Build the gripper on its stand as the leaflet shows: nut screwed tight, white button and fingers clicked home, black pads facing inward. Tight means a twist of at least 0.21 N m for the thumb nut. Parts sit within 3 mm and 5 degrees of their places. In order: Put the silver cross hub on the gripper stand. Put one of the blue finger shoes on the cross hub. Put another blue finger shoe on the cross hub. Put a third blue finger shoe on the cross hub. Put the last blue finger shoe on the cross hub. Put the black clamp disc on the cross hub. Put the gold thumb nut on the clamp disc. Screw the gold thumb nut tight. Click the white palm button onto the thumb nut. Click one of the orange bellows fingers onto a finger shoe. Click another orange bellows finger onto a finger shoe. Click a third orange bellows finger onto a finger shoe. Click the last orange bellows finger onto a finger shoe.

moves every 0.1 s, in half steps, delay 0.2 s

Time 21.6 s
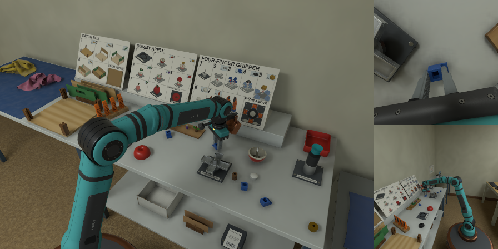C538 R528718484500600500458500591025

hold
hold
R500476485500494500500
R502452468500486500500
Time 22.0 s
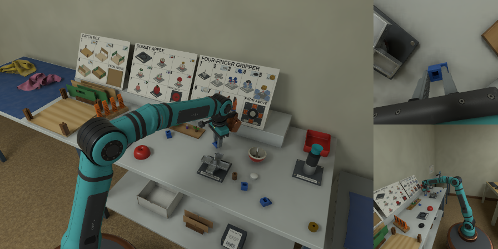C538 R528715484500600500458500591025

R505414443500476500500
R505394424500466500500
R510392400500454500500
R511410382500444500500
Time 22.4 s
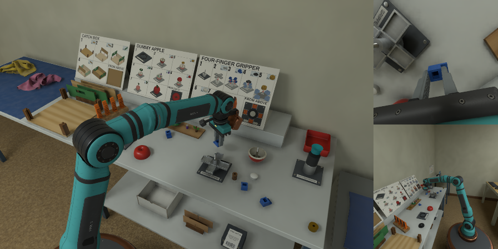C538 R529707478500600500449500586025

R512444365500436500500
R510480362500434500500
R510530393500448500500
R505572434499468498500
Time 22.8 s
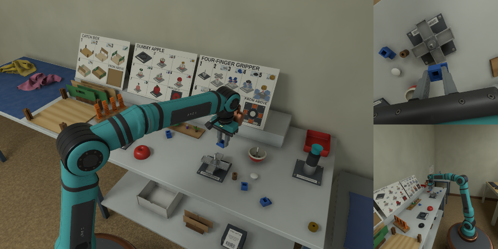C538 R531693457500600501423499564025

R502582473
R497566490
R496534497500500500500
hold
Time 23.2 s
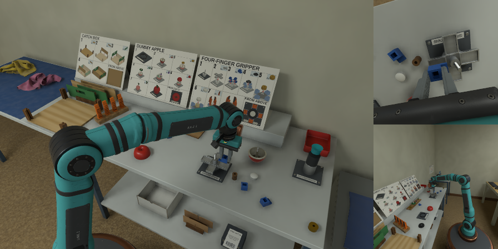C538 R532704446500600500412500548025

hold
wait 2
R499498498
R499502498500498500500
R499506498
